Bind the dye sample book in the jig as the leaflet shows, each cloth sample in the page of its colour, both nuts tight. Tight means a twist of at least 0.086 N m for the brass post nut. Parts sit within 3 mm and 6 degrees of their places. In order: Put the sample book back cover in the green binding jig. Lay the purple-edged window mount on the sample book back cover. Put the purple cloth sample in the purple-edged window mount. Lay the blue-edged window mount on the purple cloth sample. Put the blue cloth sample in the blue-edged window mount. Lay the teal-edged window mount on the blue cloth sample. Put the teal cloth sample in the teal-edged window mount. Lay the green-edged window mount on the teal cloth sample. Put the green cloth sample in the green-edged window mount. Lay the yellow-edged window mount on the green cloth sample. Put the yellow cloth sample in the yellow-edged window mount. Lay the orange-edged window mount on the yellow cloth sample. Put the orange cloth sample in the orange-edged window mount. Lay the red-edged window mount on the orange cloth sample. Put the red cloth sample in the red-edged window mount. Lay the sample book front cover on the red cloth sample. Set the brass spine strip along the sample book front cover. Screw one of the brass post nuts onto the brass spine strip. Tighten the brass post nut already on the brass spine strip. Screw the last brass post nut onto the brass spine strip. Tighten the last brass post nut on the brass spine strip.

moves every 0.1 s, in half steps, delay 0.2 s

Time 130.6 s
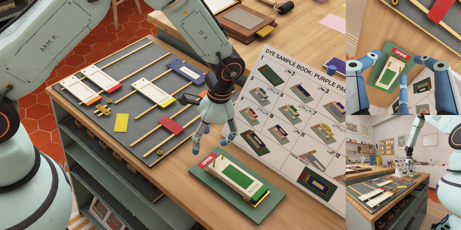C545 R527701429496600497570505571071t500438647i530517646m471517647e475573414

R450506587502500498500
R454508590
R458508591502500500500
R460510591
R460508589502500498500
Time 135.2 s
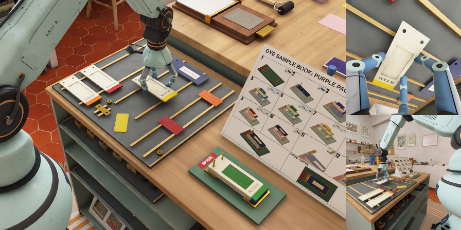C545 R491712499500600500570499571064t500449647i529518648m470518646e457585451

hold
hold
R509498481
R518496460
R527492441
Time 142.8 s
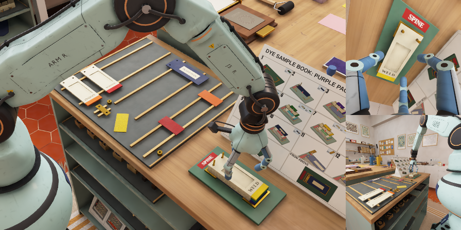C545 R548705410499600504571498570074t500446647i535520647m465520647e486582402

R422492549498522502500t500512500
R415498554498524502500t500512500
R413502553500524500500t500502499i496498499m504498499
R413504553500524500500t500504499i492496498m507496498
R411504553500524502500i498499500m501499500
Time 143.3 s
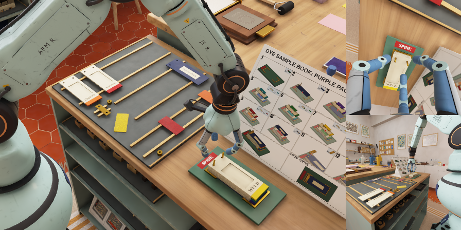C545 R530701421500600502583499556052t500463647i528516647m472516647e475571409

R413506553500524502500t500506499i497498499m503498499
R415508554500524502500t500503501i504503501m496502501
R413510553500524502500t500501501
R413510553500524500500
R413510553500524500500i502501500
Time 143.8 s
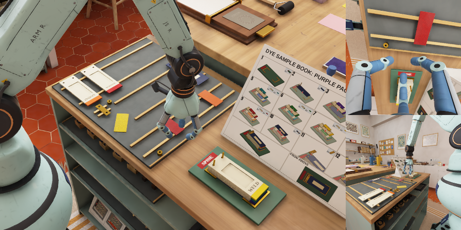C545 R506702436500600501593499536042t500468646i524514646m476514646e464565417

R413510553500524502500
R413510553500524502500
R415510552500524502500
R422516549500522502500
R435522542500520500500
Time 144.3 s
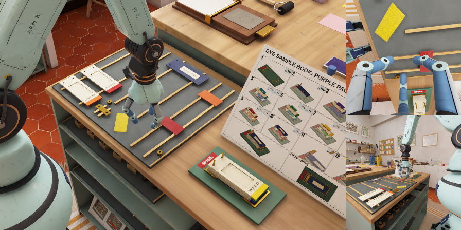C545 R482705451501600500599499513048t500468647i527516646m473516646e454563427

R455526529502514500500
R474526514502506502500
R489518504
hold
hold
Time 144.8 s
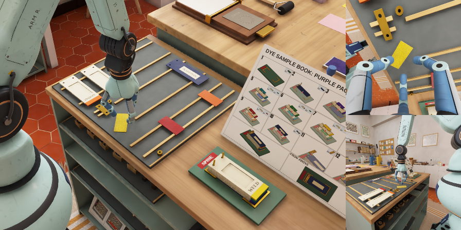C545 R467711461501600499600499498048t500468647i527516646m473516646e449566437

R500500500
R500502500
R500510498500502500500
R502520498
R502524498
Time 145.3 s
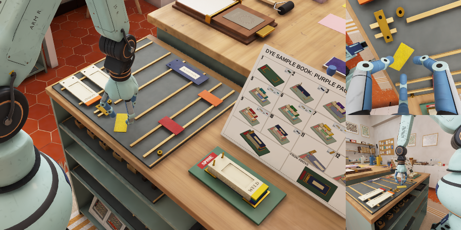C545 R466712461500600499600500498048t500468647i527516646m473516646e450567438

R500522500
R500518500
R500512500
R500506500
hold
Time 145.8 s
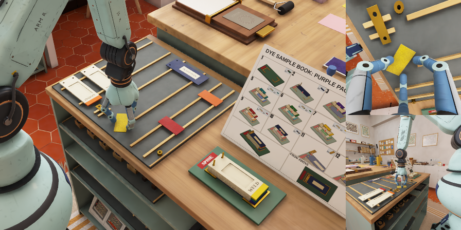C545 R467718460500600499600500497048t500468647i527516646m473516646e452571441

hold
Rt500505500i492495500m508495500
hold
Rt500505500i496497500m504498500
Rt500506500i495497500m505497500
hold
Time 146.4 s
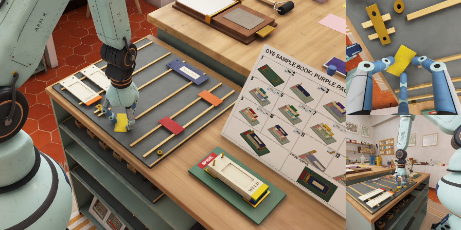C545 R467718460500600500600500497040t500470647i524514647m476514647e453571441

Rt500506499
Rt500504498i495496497m505496497
Rt500507497i491493495m510494495
Rt500509497i489492495m511492495
hold
R500504500500500500500
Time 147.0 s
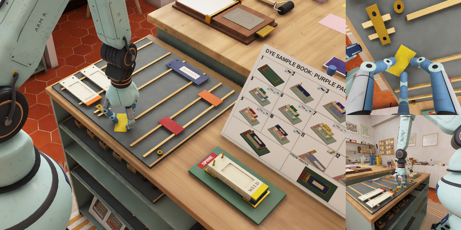C545 R467718461500600500600500497034t500474647i520514647m480514647e453571441

Rm507493496
hold
hold
R500496500
R500480500
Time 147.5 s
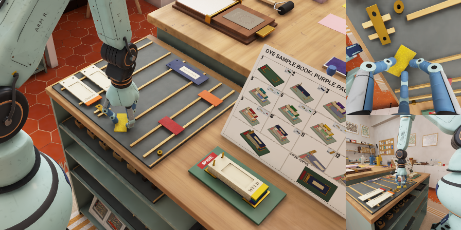C545 R467718461500600500600500497031t500474647i517514646m483513646e453571441

R509466493500498500500
R525462484500494500500
R547466471500488500500
R568472456500480500500
R581478448500476500500
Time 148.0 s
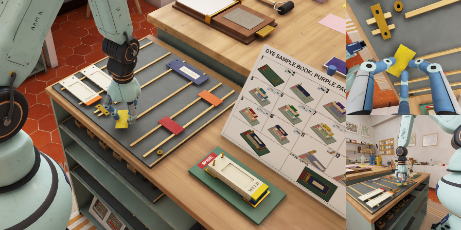C545 R469712459500600500600500500029t500473647i516513646m484513645e451567436

R590484443498474500500
R590486443498474498500
R590486441498474498500
R590486441498474500500
R590486441498474500500
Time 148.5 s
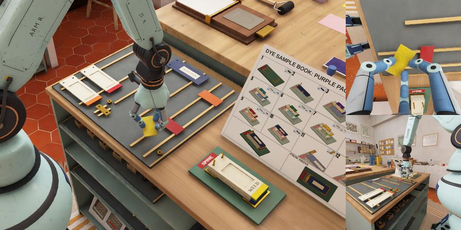C545 R491706445499600500598500522029t500473647i515512646m484513645e459565424

R590486443498474498500
R590488443498474498500
R590490441500474498500
R590494443500474500500
R592496441498474500500
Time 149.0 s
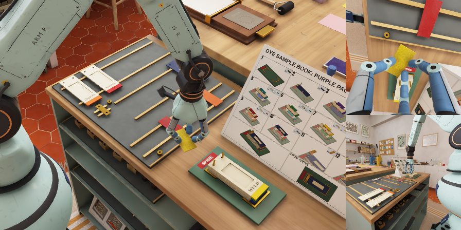C545 R516702429500600500589500545029t500473647i515512646m484513645e469567413

R592500441498474498500
R583506446498476498500
R570516454498480498500
R552526468500486498500
R531532481500492498500
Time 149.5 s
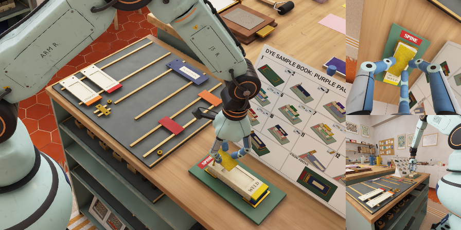C545 R540701413499600500575500566029t500473647i515512646m484512645e481576405

R513526492498496498500
hold
R500502500500500500500
R500500500
hold
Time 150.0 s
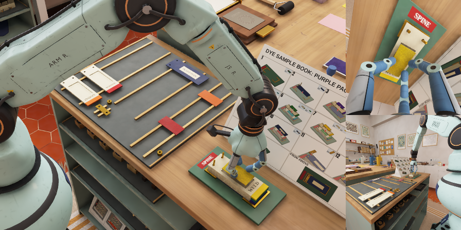C545 R548708408500600500570500571028t500473647i515512646m484512645e487583402

R502504502497500504500
R504510503494498511500
R506514503494498513500
R504512503
R500508502
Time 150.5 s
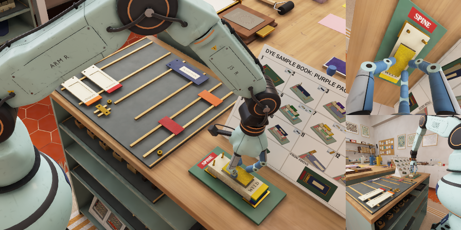C545 R548709408496600498570504572028t500473647i515512646m484512645e488586403

R498504500
hold
hold
hold
Rt500494501i502501500m498501500
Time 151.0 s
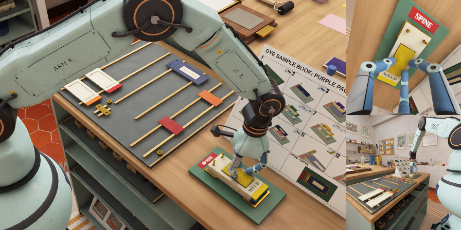C545 R549711408493600497569507572028t500473647i515512646m484512645e490588403

Rt500492501
Rm498501499
Rt500492501i503501499m497501499
Rt500492501i503500500m496500501
Rt500492501i505500501m494501502
